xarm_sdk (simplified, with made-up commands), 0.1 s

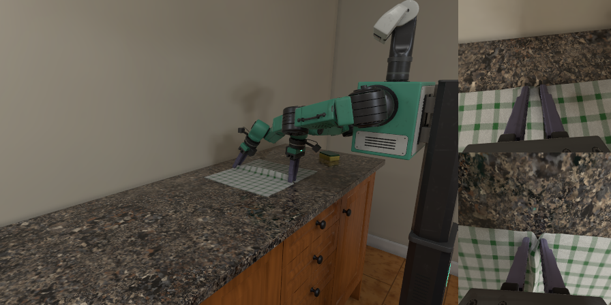R 390 -4 15, 9 0 -100, 0 100 0, 18. L 686 1 17, 56 0 -83, 0 -100 0, 19. Camera -170 1014 405, 65 -72 -24, -75 -67 0
right.set_servo_cartesian([389.6, -4.1, 14.5, 179.8, 5.3, -179.9])
right.set_gripper_position(196)
left.set_servo_cartesian([685.9, 1.3, 17.1, -179.8, -34.0, 0.0])
left.set_gripper_position(207)

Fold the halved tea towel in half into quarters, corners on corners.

right.set_servo_cartesian([390.4, -8.4, 11.9, 180.1, 4.9, -179.9])
right.set_gripper_position(145)
left.set_servo_cartesian([685.3, -2.5, 12.1, -180.3, -33.7, 0.3])
left.set_gripper_position(145)
